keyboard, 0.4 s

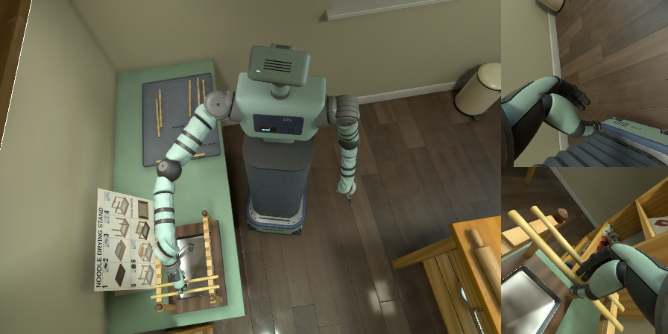R -334 1256 99, -4 100 0, 19 0 -98, 16, tips 12 23 106, 18 52 105, 3 52 106. L 395 1745 641, -40 92 0, -64 -28 -72, 30, tips 13 -18 104, 17 -61 105, 3 -60 105. Base. Camera 2300, -6 91 41, 100 6 0

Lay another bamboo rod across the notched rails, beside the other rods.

R> a5 r23 w34 q9 z5 thumb 1 1 -1 L> x1
